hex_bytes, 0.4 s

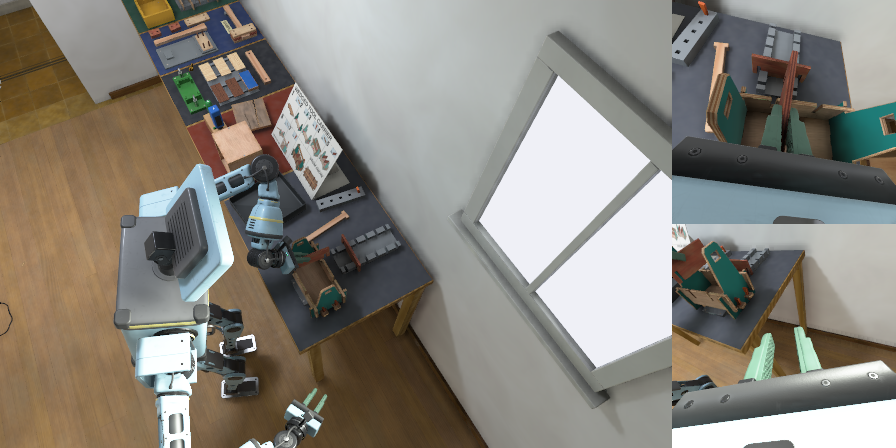R -59 1599 244, 45 47 75, 86 0 -52, 27. L -117 1601 740, 71 63 30, 40 -2 -92, 8. Base. Camera 1791, 0 87 48, 100 0 0

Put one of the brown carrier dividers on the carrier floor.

800800800800800800C076497C18E28C27DB764FFF800800800
